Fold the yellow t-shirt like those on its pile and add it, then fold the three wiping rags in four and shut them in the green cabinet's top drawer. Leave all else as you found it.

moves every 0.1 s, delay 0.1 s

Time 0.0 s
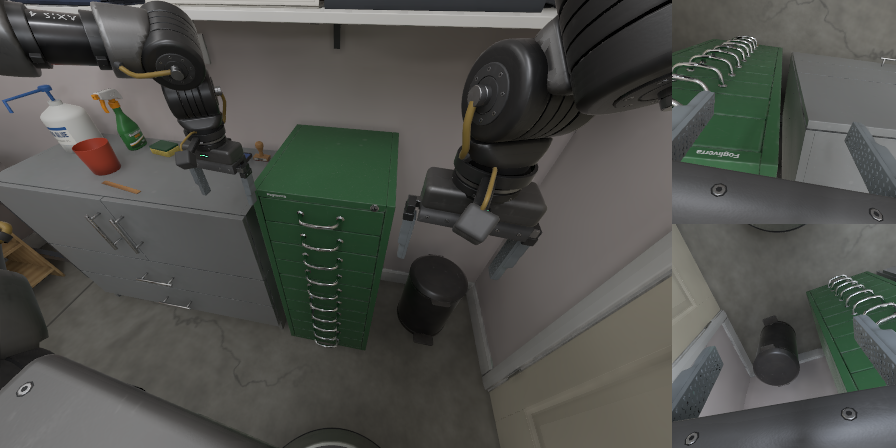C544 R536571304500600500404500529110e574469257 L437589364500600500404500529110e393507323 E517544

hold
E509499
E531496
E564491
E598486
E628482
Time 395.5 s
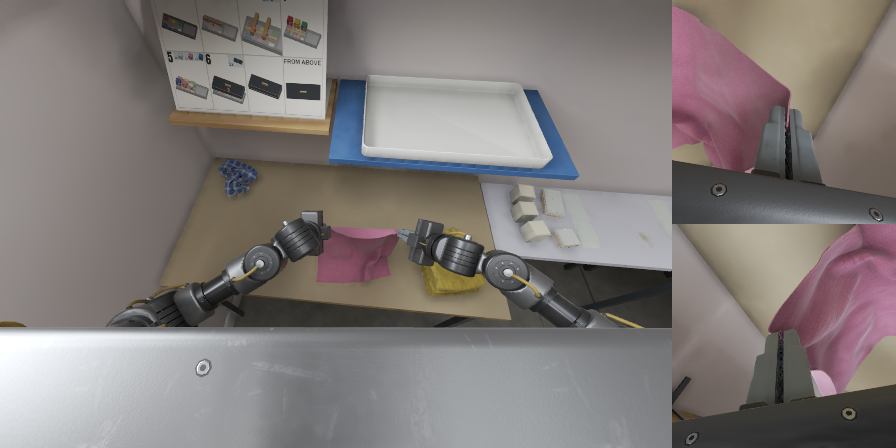C560 R545664337462568563479560422002e621621252 L488664342520579559498441580002e412634270 E500560

R498482480502500503500 L497482481501501495500
R498482480503500503500 L498482480501501495500
R498481480 L498481480501500495500
R498481480502499502500 L498481480501500494500
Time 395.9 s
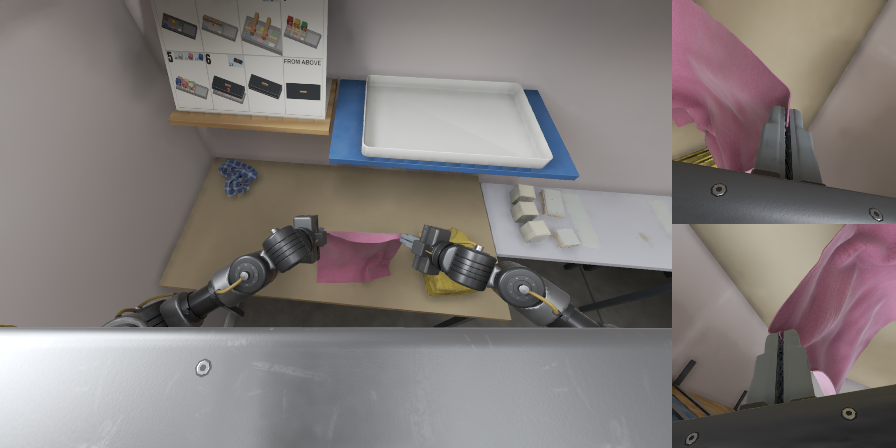C560 R544657330460565564477561424002e625619246 L487657334526576559495440580002e407634266 E500560

R498482482502499502500 L498482482501501495500
R498487488502500502500 L499487488501501497500e482488514
R500492494 L500493494e484485524
R500496499501501501500 L500496499501500501500e487484528
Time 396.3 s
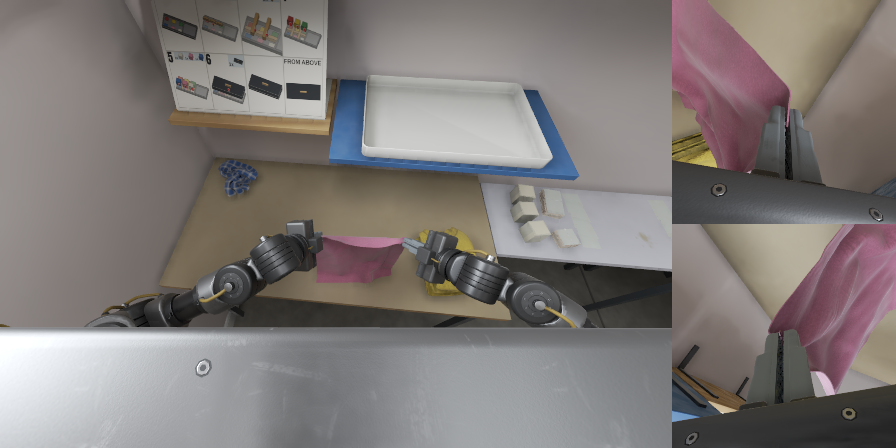C560 R544651324458563566476562426002e628617241 L486651329530574560492439579002e401632267 E500560

R500498502500501501500 L501498499e495490518
R500498501e502498502 Le496493513
Re503497503
hold
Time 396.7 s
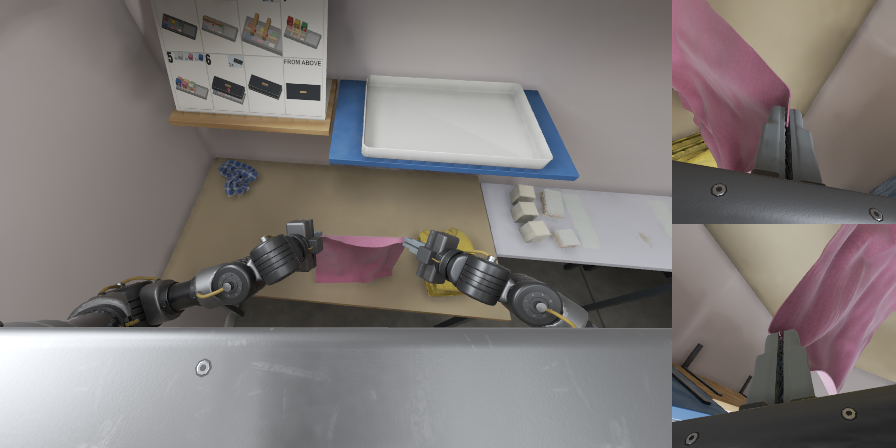C560 R544650324458562566475562426002e628617240 L487650328530574561493438578002e397627274 E500560

hold
hold
hold
hold
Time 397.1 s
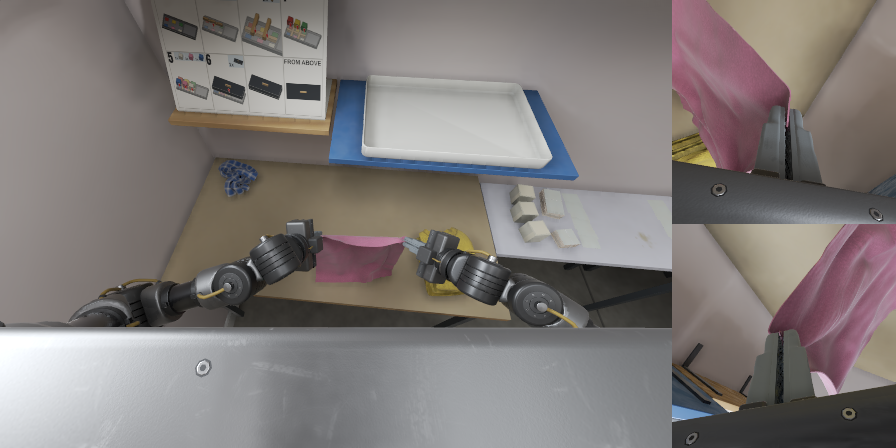C560 R544650324458562566475562426002e628616240 L486650328530574561493438578002e398628274 E500560

hold
hold
hold
hold
hold
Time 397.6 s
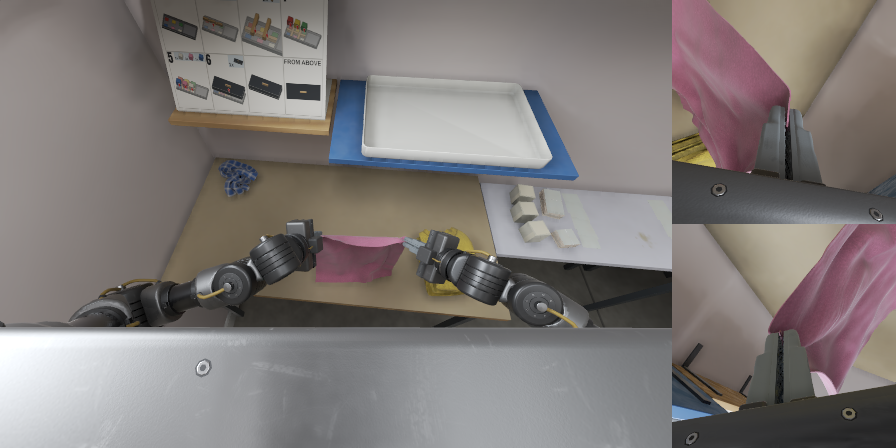C560 R544650324458562566475562426002e628616240 L486650328530574561493438578002e398628274 E500560

R499497492502500503500 L500497492501501495500e483486515
R498494484504499506500 L499494484502503491500e475480517
R498491478506499508500 L497491479503504488500e473483507
R498490479506498508500 L498491475502504487500e480495486
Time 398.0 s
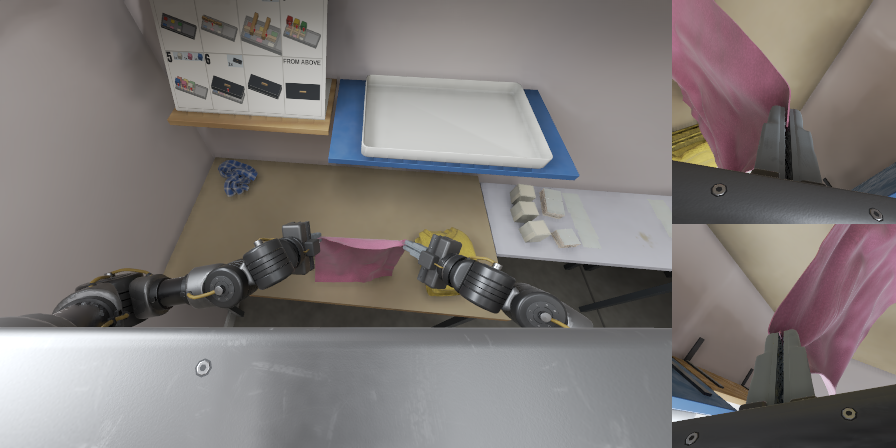C560 R543649320455558568472563427002e628616236 L486649325536570561490438578002e393623278 E500560

R498490478506498507500 L497490478503503486500e479497480
R499491479506499507500 L497491479503503486500
R498491479506499508500 L498492480503503487500
R498491479506499508500 L498491480503503487500e479496473
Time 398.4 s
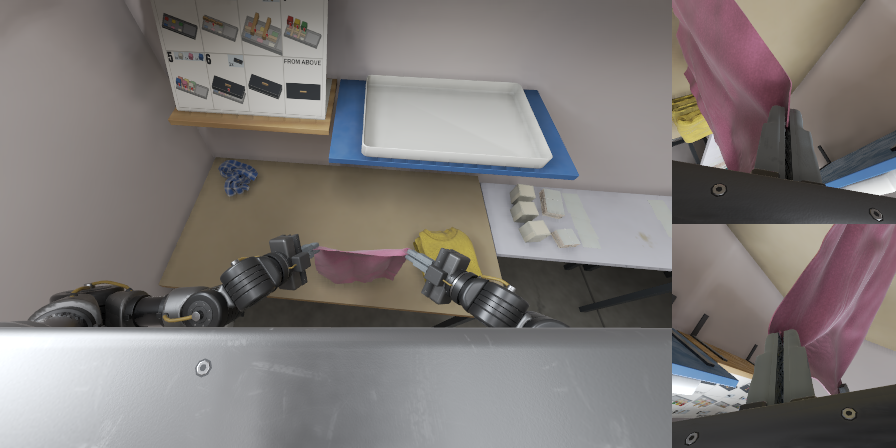C560 R543645312449549571468565432002e629614224 L485645317550561561483437576002e385622272 E500560

R498491479506499508500 L498490479503503487500e479494475
R498492478506499507500 L498491478502504487500e478492477
R498496477504499506500 L498495476502504490500e483495477
R498500476 L498500476501503493500e488498477
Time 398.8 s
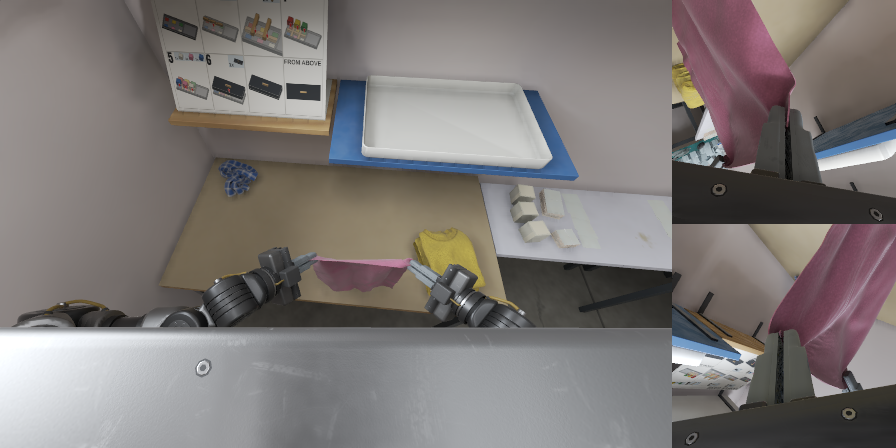C560 R542642304443538573462567436002e630610213 L485642309562550561476439575002e377620263 E500560

R498502475501499502500 L498503475501503496500
R497503474 L497504474500502497500
R498503474500499502500 L497504473500503497500
R497504474500499502500 L498503473500502496500
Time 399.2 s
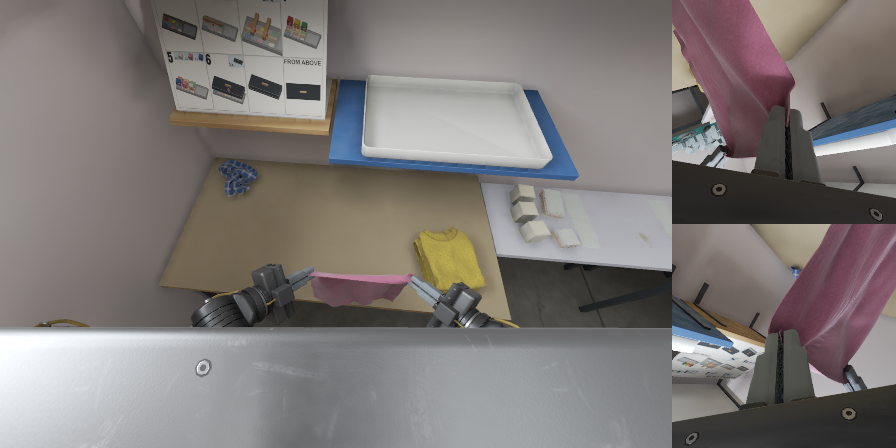C560 R541643295441535573461567436002e629606204 L484643299567546559475439576002e373620254 E500560

R498504474500499502500 L498503474501503496500
R498505476500499501500 L498505476500502497500
R499512483498498499500 L498512484499501501500
R499521492495498496500 L499521492496500504500
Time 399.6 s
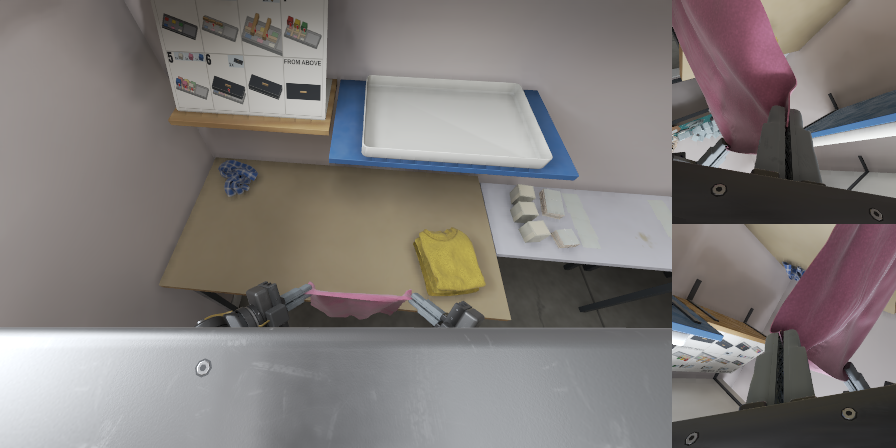C560 R541645285440534572461566435002e629602198 L483645290571542557475440576002e371619246 E500560

R500526499493498494500 L500526499495499507500
R500528501493498494500 L501528501495498508500
R500527501493498494500 L500528501495498509500e512510504
R500528499493498494500 L500528499495498509500
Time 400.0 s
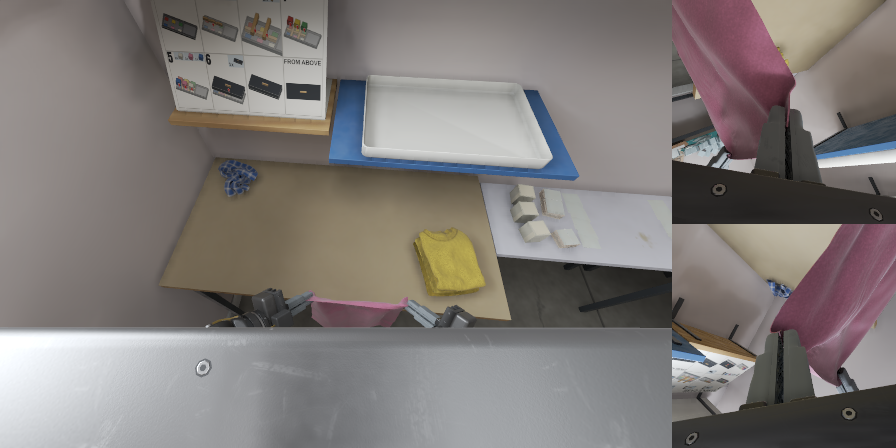C560 R540654284440544567467563429002e629604198 L483654288566552555479442579002e373621244 E500560

R500527498493498494500 L500526499494498509500
R500528499493498494500 L500527499494498508500
R500527499493498494500 L500527499494498508500
R501525500493499494500 L499526499495499508500
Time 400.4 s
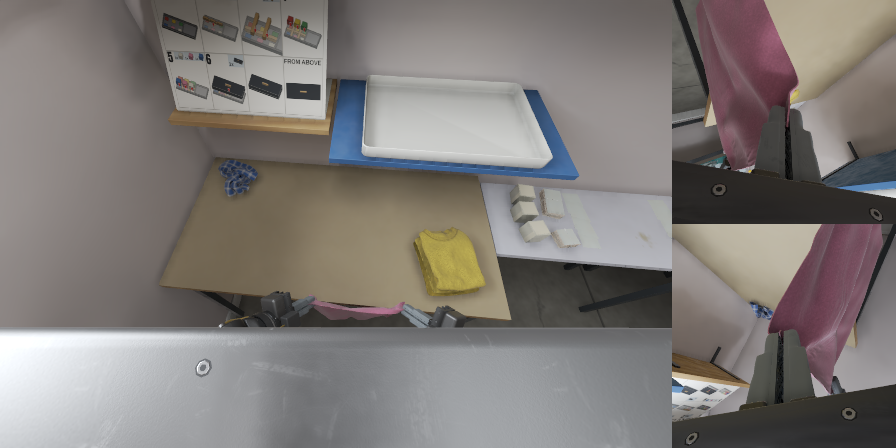C560 R540665284443554561473559423002e627607202 L483664289558562553483446582002e377624246 E500560

R501517500495499495500 L499517499
L499508500
hold
hold
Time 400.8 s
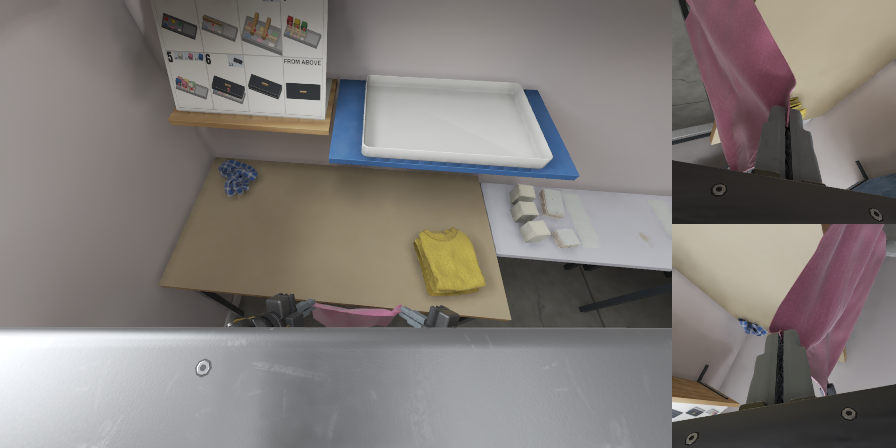C560 R541670284445560558477556420002e626610205 L483670288554567551486448584002e380626246 E500560

hold
R500500500
hold
hold
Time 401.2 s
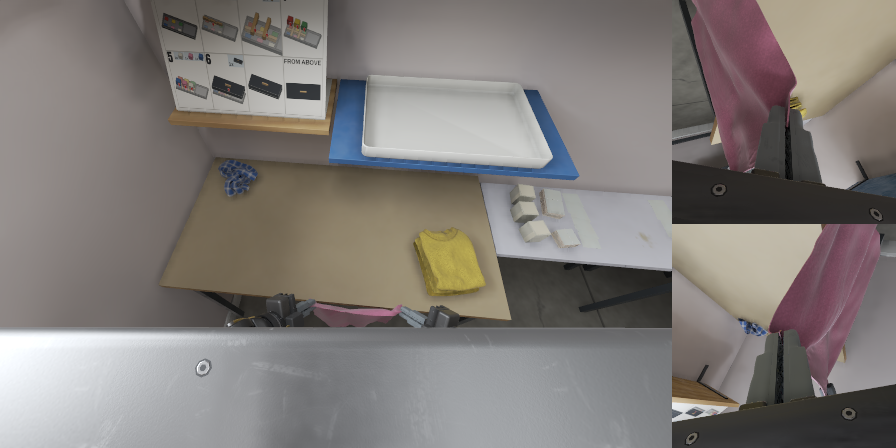C560 R540670284445560558477556420002e626610205 L483670288554567551486448584002e380626246 E500560

hold
hold
hold
hold
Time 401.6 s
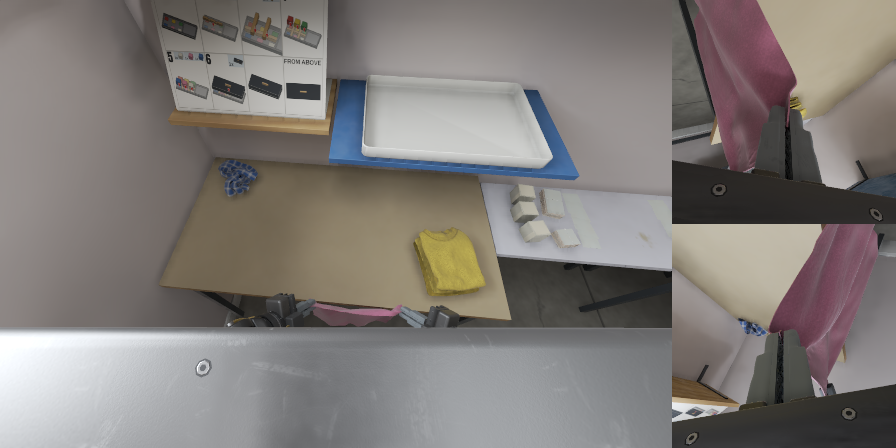C560 R541670284445560558477556420002e626610205 L483670288554567551486448584002e380626246 E500560

hold
hold
hold
hold
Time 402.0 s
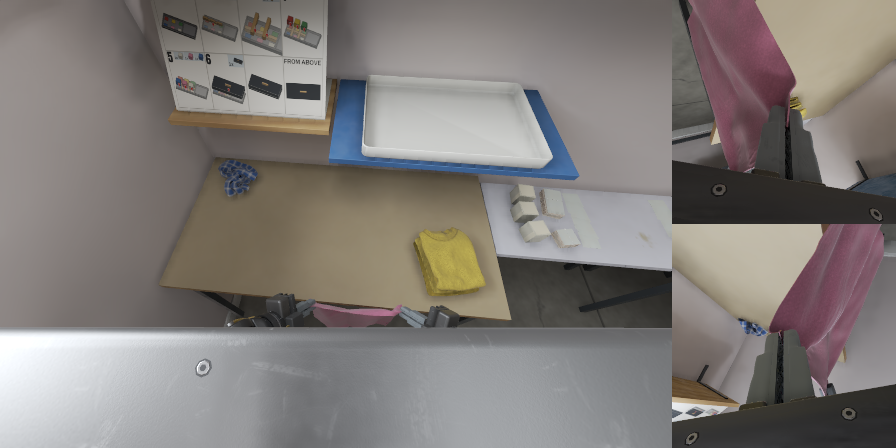C560 R540670284445560558477556420002e626610205 L483670288554567551486448584002e380626246 E500560

hold
hold
hold
hold
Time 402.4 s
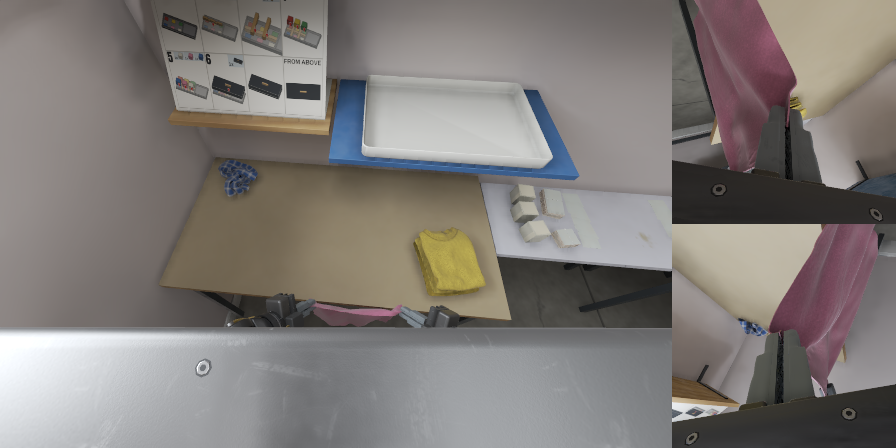C560 R540670284445560558477556420002e626610205 L483670288554567551486448584002e380626246 E500560

hold
hold
hold
hold
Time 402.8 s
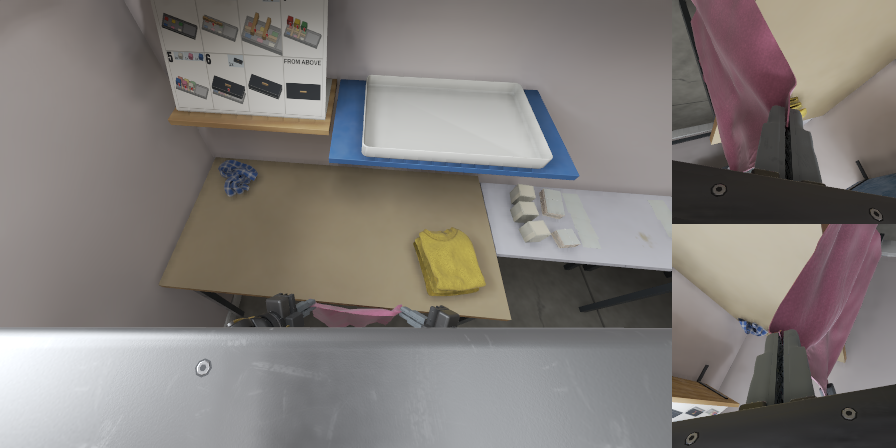C560 R540670284445560558477556420002e626610205 L483670288554567551486448584002e380626246 E500560

hold
hold
R500500501 L500500501499500501500
R500502509499501499500 L501502509500499503500
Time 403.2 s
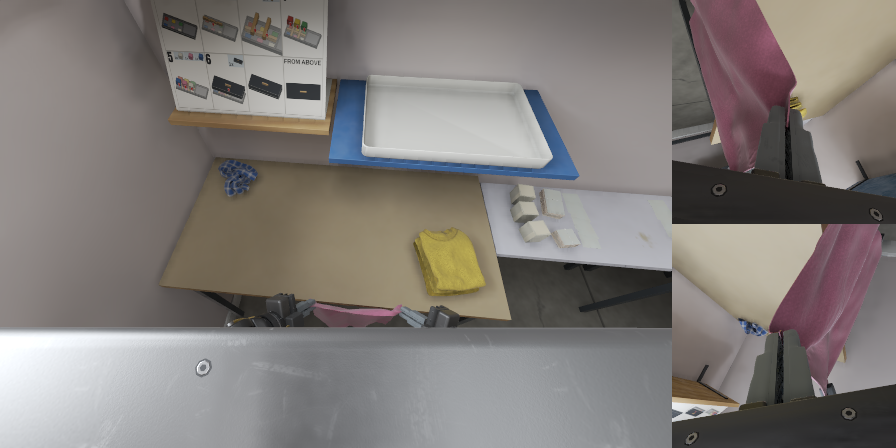C560 R540670284445560558477556420002e626610205 L483670288554567551486448584002e380626246 E500560

R501504519499502498500 L502503519501499505500
R502505526499503497500 L502505526501499506500
R503505527499503496500 L502505528501499507500
R503505527498503496500 L501506527501499507500e510501524
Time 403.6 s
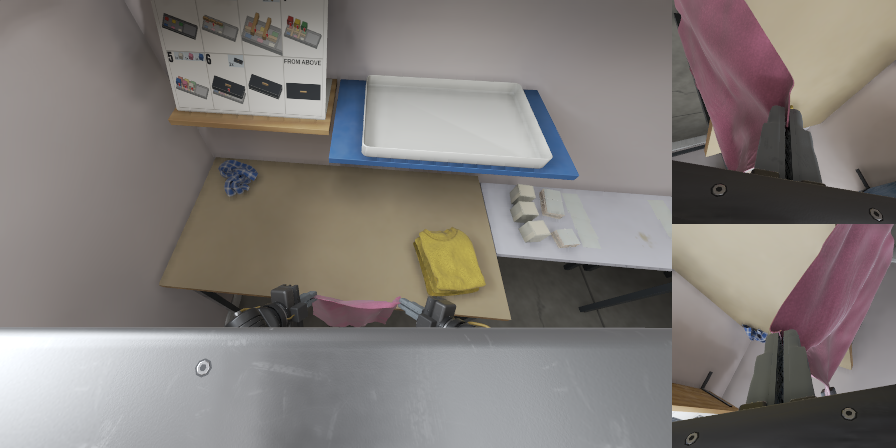C560 R541672291448562558477555420002e625613208 L483671295549570552488447584002e382627250 E500560

R503505526498502496500 L502505526501499507500e511501524
R503505526498502496500 L501505526501499506500
R503506526499503496500 L502505527501499506500
R502505527499503496500 L502505527501499506500
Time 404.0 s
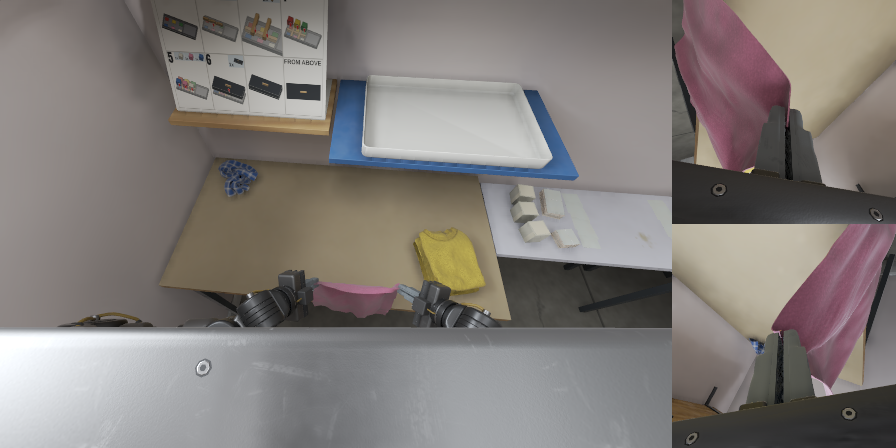C560 R542674301453566558477555420002e623618216 L484674305542573553492444583002e387628258 E500560

R502505526499503496500 L502505526501499507500
R502504525499502497500 L501504525500499506500
R502504523499501497500 L502504523501499505500
R502503523 L502503523501499504500
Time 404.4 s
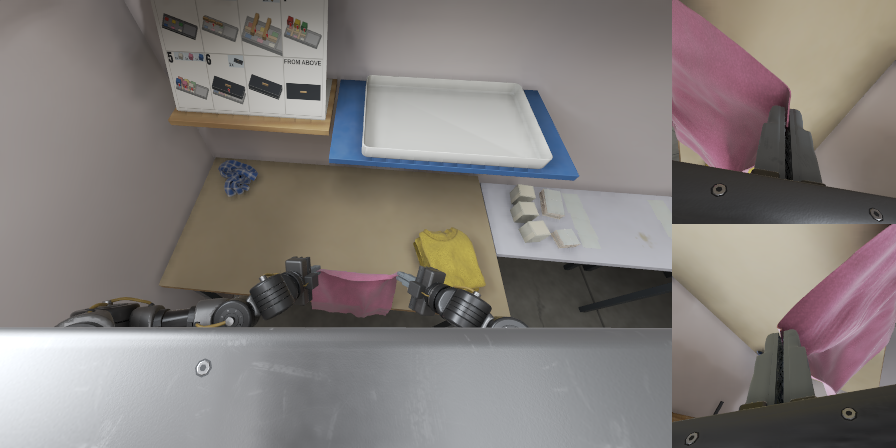C560 R543676310458569559477555420002e620622223 L484675315535576555495443582002e391628265 E500560

R502504523500500497500 L502504522501499503500
R502504523 L501503523501499503500
R502504522500500497500 L501504522501499503500
R502503523 L502503522501499504500
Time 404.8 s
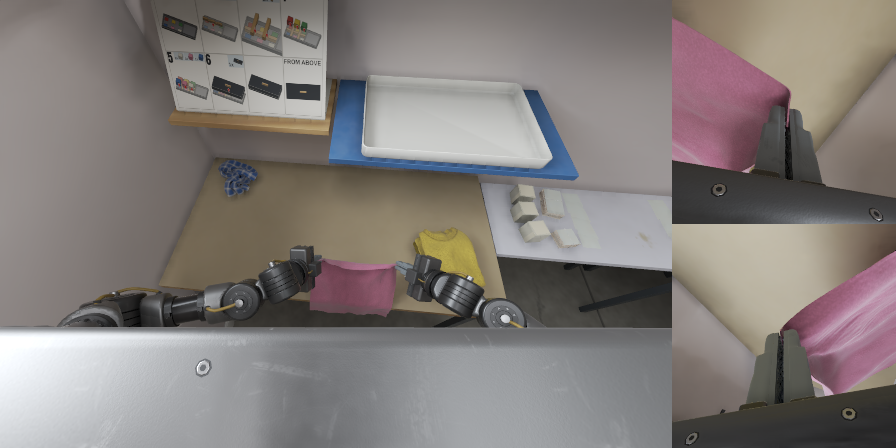C560 R543677319460570559478556420002e618624231 L485677323531576556496442581002e394628270 E500560

R502503523500501497500 L502504523501498504500
R502503523 L502504523501499504500
R502503522500500497500 L503504522501499503500
R503504522 L502503522501499503500
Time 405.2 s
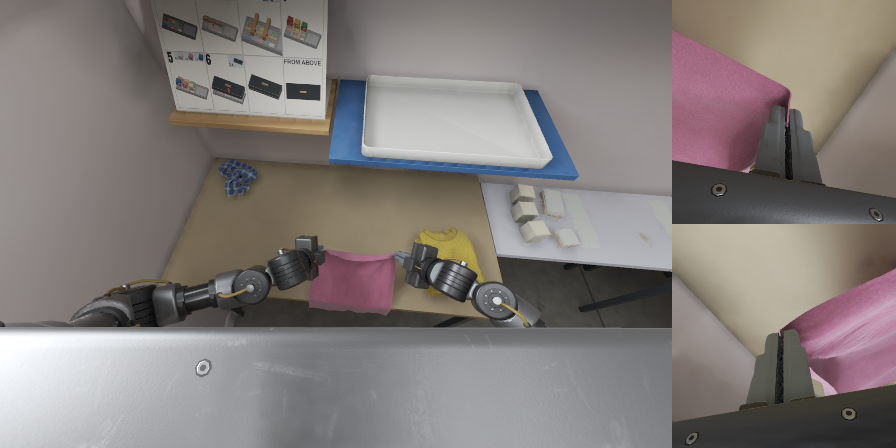C560 R544679329464572559480556420002e616627240 L486679333526577558498440580002e399628274 E500560

R502504522500500497500 L502503522501498504500
R502504523 L501503523
R501504523500500497500 L502504523500499504500
R502505523 L502506523500499503500
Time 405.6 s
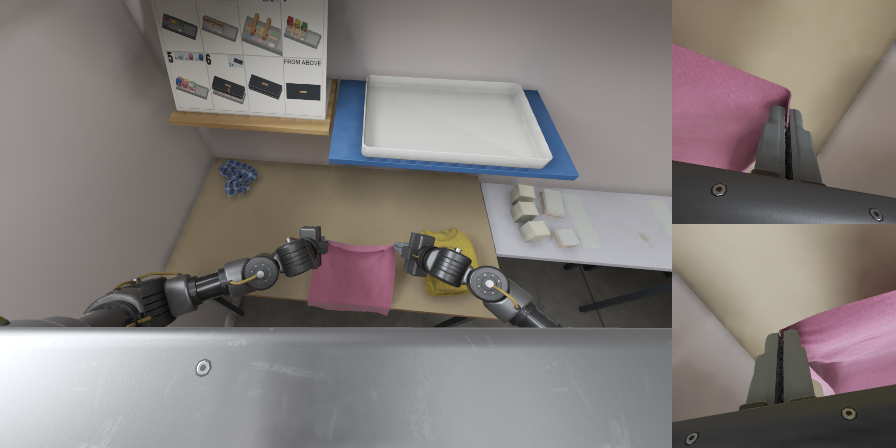C560 R545680337466573560482557420002e613628247 L487680342522578559499439580002e404629278 E500560

R502507523500501498500 L502507523500499503500
R502508523 L502508523500500503500
R502509523499501498500 L502509523500500503500
R502509524 L502509523500500503500
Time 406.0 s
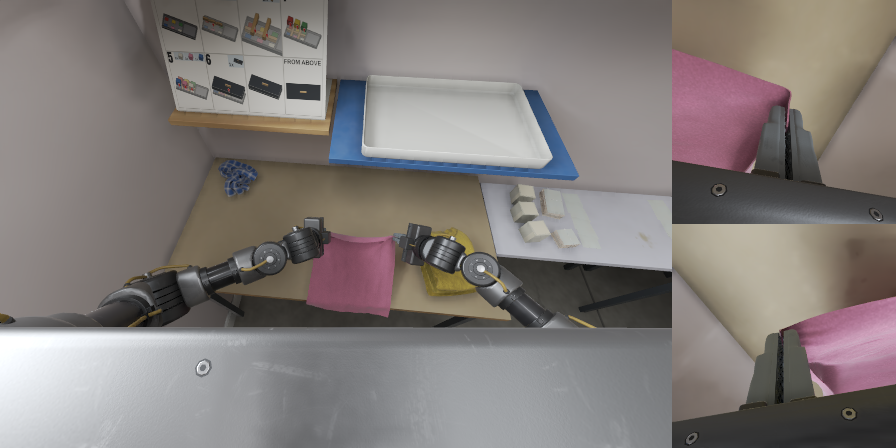C560 R546683346468573560482557420002e610629253 L488683350518578559501440580002e410629281 E500560

R502510524499500498500 L501509524500500503500
R502509524 L502509524499500503500
R502509523499501498500 L502509523
R502509523 L502509523499499502500
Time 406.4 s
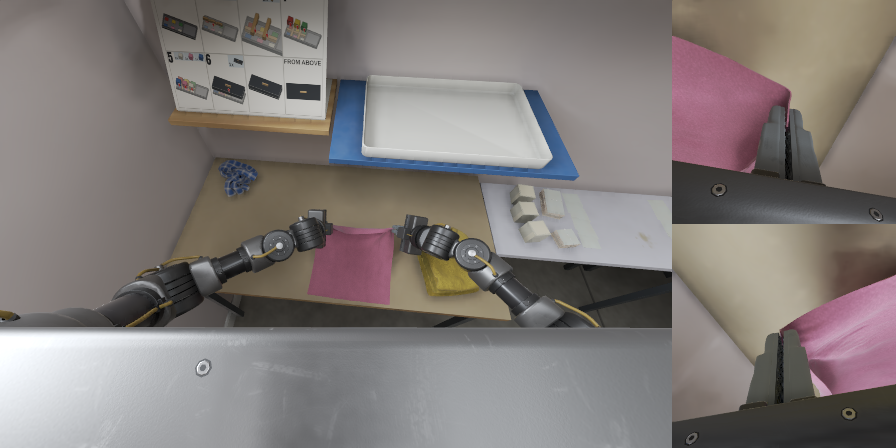C560 R546686354469575559483557419002e607629259 L488686358516579559503440580002e414628284 E500560

R503509523499501498500 L502509523500500503500
R502508523499500499500 L502509523500500503500
R502509523499500499500 L502508524500500503500
R502509523499501498500 L501509523499499503500
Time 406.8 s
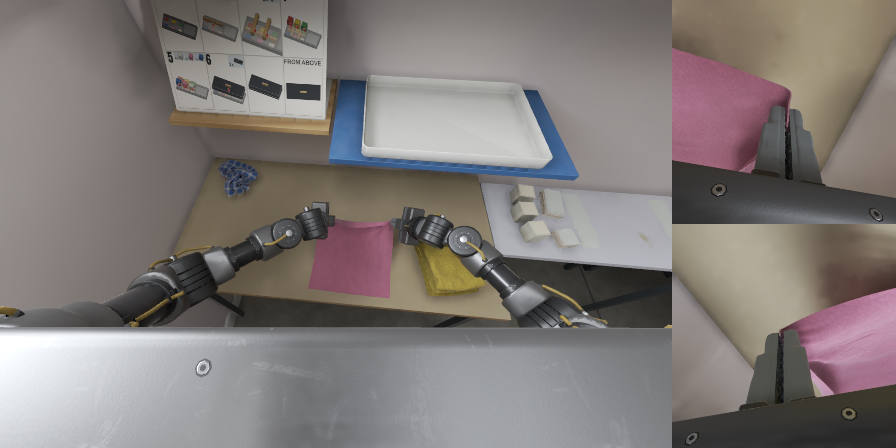C560 R547690363471576558483556419002e602629267 L489690367513580559504440580002e421627289 E500560

R501508522 L502508522
R501505515 L501505514500500502500
L500502506
hold
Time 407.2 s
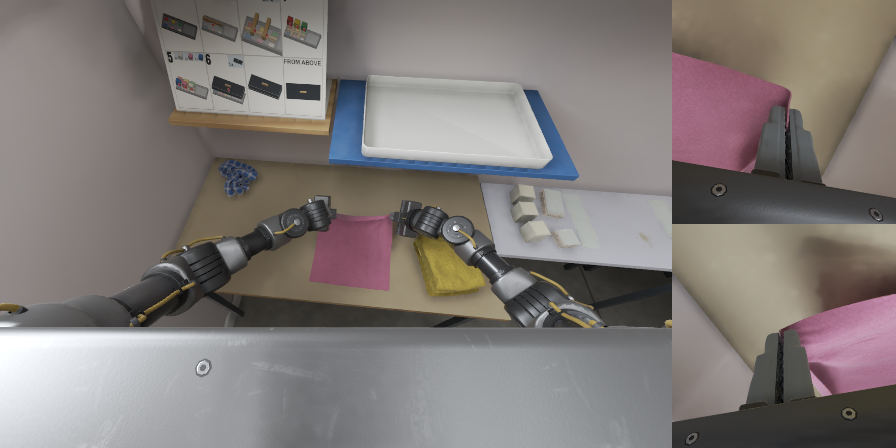C560 R548693370473577558484556418002e598628273 L489692374510581558506441581002e428624293 E500560

hold
hold
hold
hold
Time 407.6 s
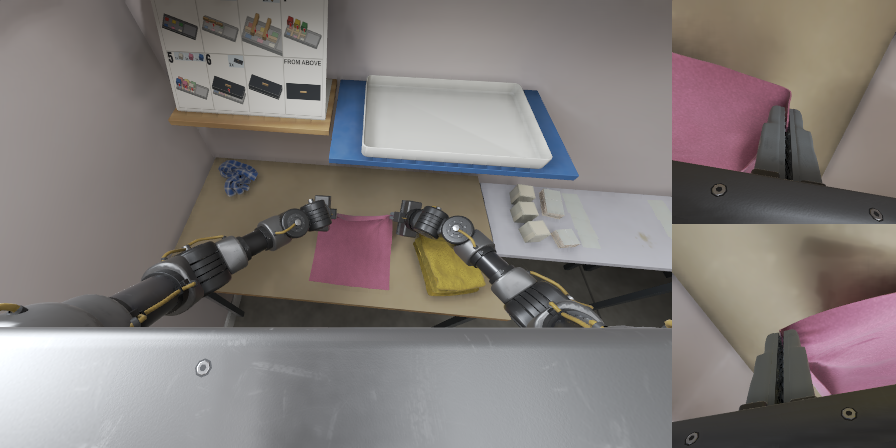C560 R548693370473577558484556419002e598628274 L489692374510580559506441580002e428624294 E500560

R499498491497499500500 L498498492497500500500
R497496481494499501500 L496496484495500501500
R496494474493498502500 L495494478493500502500
R495494473493499502500 L495494478493501502500
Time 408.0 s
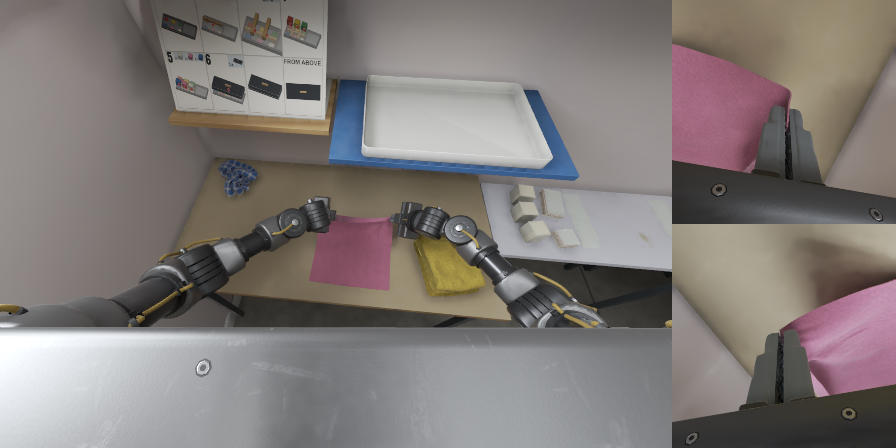C560 R547692365472579554484552416002e599628273 L489691371509583555506444583002e427625292 E500560

R496494474493499502500 L495495478493501502500
R496496474493499501500 L495496479493501502500
R496498476493498501500 L495498479493500502500
R496501478494499500500 L495500480494500502500
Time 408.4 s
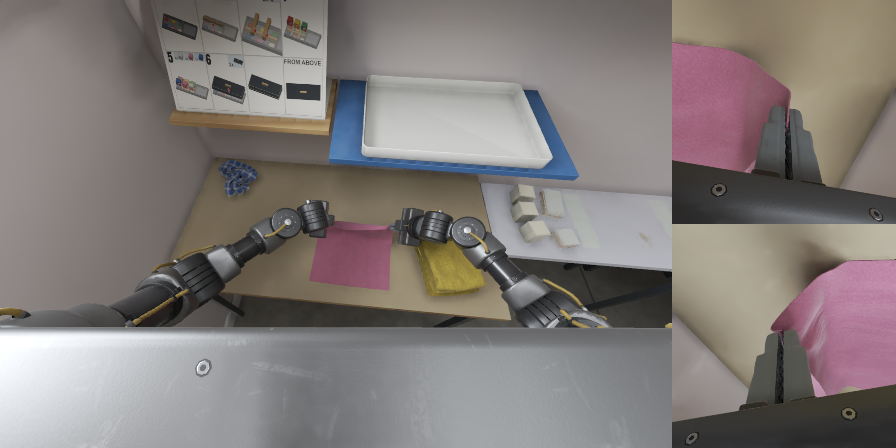C560 R546690356470583547484544412002e602628269 L487690362508588548508452587002e424627288 E500560

R496503479494500499500 L496503480494500502500
R495504479494500499500 L496504481495500502500
R495503479494500499500 L496504480495499502500
R496503479494500499500 L495503480495499502500
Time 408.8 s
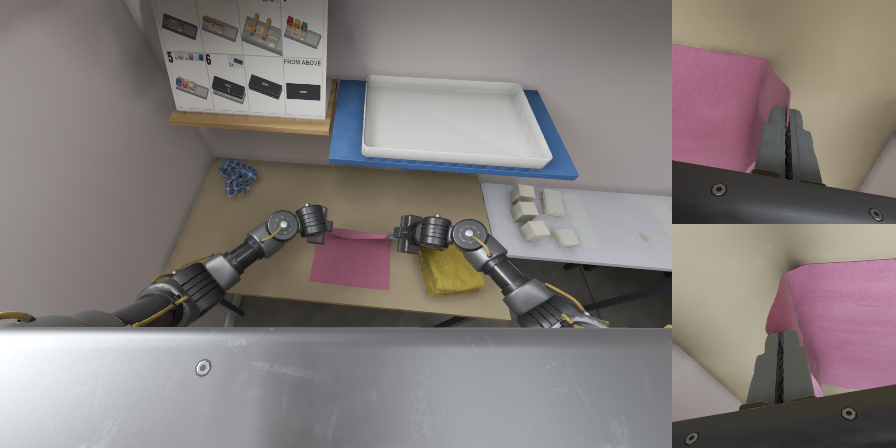C560 R544691348470587540485537408002e602629267 L485691355506591541509458590002e424630284 E500560

R496503479494500499500 L495503480494500502500
R496504479494500499500 L495504481494500502500
R495507479495499499500 L496507480494500501500
R496510479495499500500 L496510481495500501500
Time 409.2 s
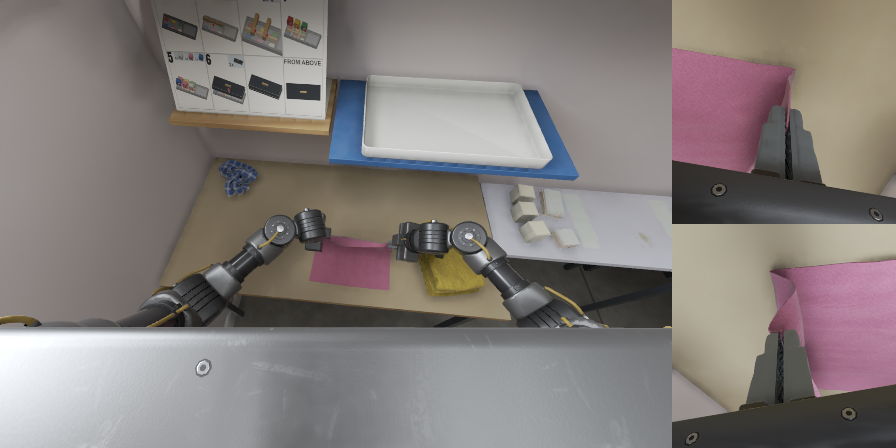C560 R543692340471590534485530406002e602630266 L483692348503594535510465593002e425633279 E500560

R496512479495499500500 L496513480495501501500
R496513479495500500500 L496513481495501501500
R496513479495500500500 L496513480494501501500
R496513479495500500500 L497512481494500501500
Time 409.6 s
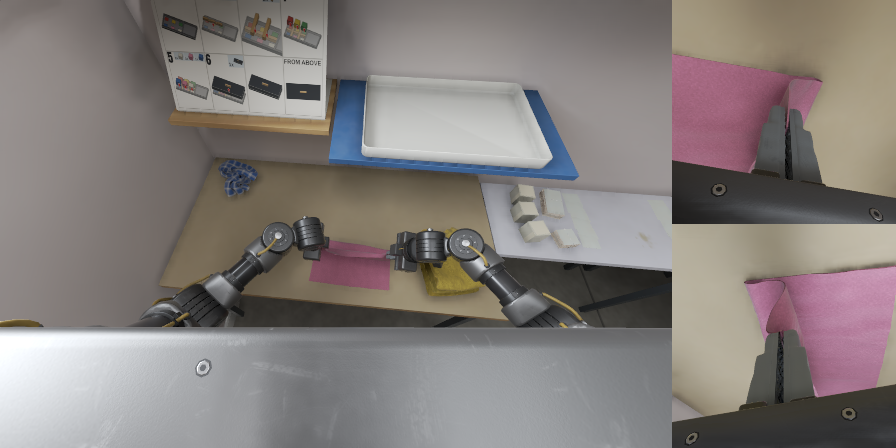C560 R541697331471592527486524404002e601631262 L482697340503596528511472595002e426636273 E500560

R496512480495500500500 L496513480494500501500
R496513480495499500500 L496513481495500501500
R497512483496499500500 L496512483495501500500
R498511485496500500500 L497511486496500500500
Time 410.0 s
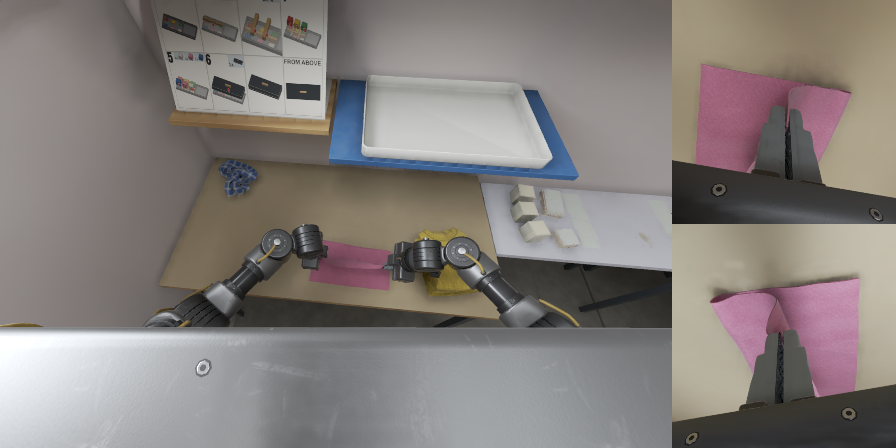C560 R540701324471593522487519403002e600632260 L481701333502598522511478597002e427637269 E500560

R498510487496500500500 L498510488496500500500
R498511487496500500500 L498511488496500501500
R498511487496500500500 L498510488496500501500
R498511487496500500500 L498510488496500501500
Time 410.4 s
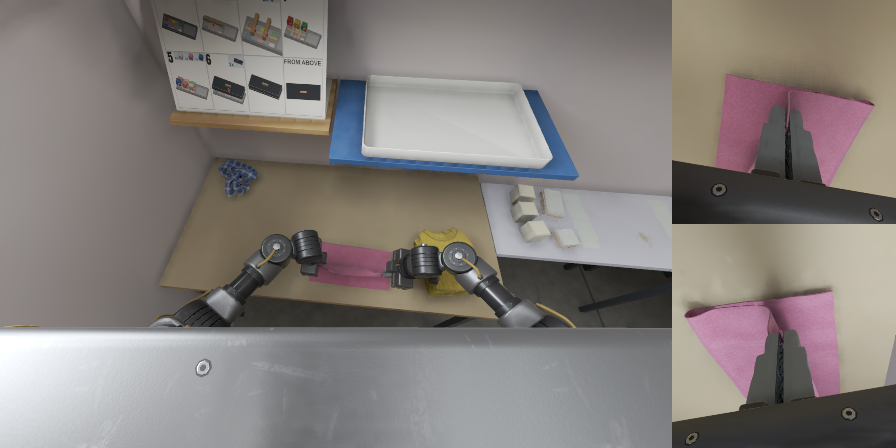C560 R539706319471594517487513402002e599633258 L480706328501599516512484598002e428638266 E500560

R497510487496500500500 L498510488496500500500
R497510488497499500500 L498510488497500500500
R498510488497499500500 L498510488497500500500
R499510488497500500500 L498510488497500501500
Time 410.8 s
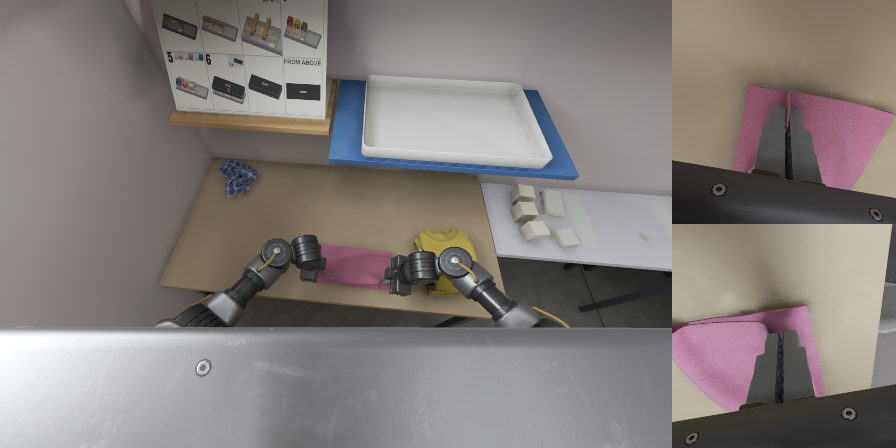C560 R538710314471595512487509401002e598634257 L479709323501599512512488599002e428639264 E500560

R499506492497500500500 L498507492497500500500
R499503496
hold
hold
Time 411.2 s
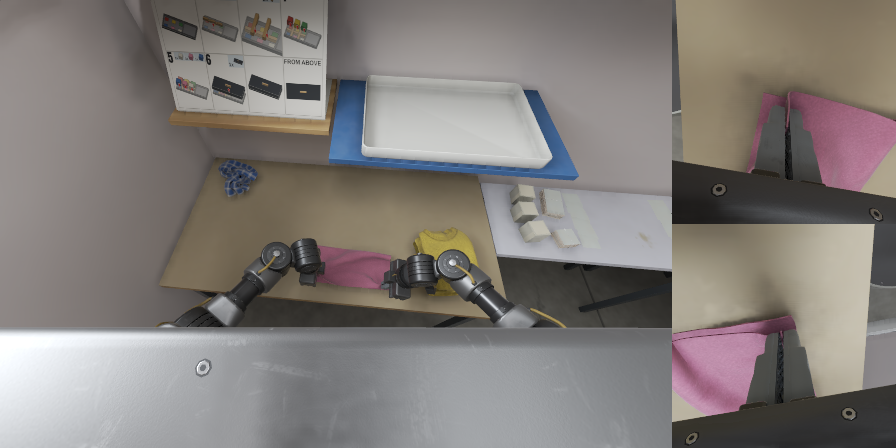C560 R538711312471595510487506401002e598634257 L478711321501600509512490599002e428639263 E500560

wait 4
R500499499
hold
hold
hold
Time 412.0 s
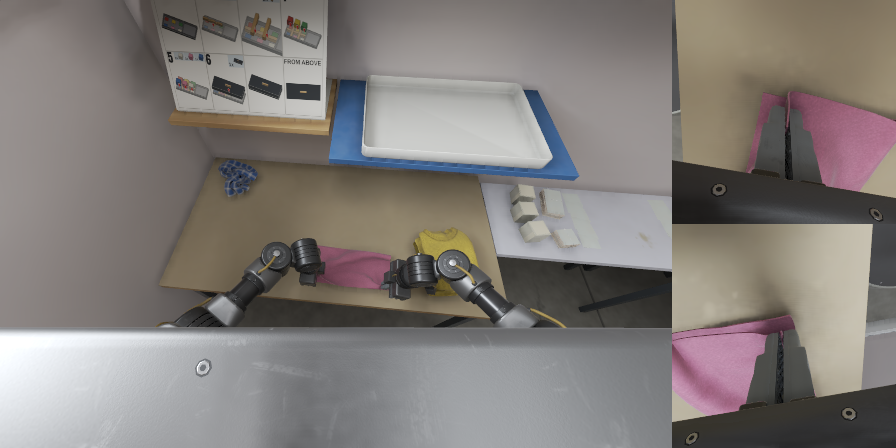C560 R538711312471595510487506401002e598634256 L478711321501600509512490599002e429639263 E500560

R501500500
R503500500
R504500499
R504500498
R504500498
